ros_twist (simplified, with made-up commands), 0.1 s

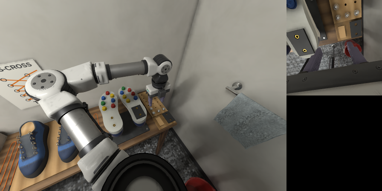R 622 -62 210, 0 0 -100, 44 -90 0, 64. Base. Camera 251 2 641, 70 1 -72, 2 -100 0

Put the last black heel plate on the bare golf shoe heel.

twist: {linear: {x: 0.064, y: -0.213, z: -0.036}, angular: {x: 0.00, y: 0.00, z: 0.00}}
gripper: {position: 0.064}
cmd_vel: {linear: {x: 0.000, y: 0.000}, angular: {z: 0.00}}
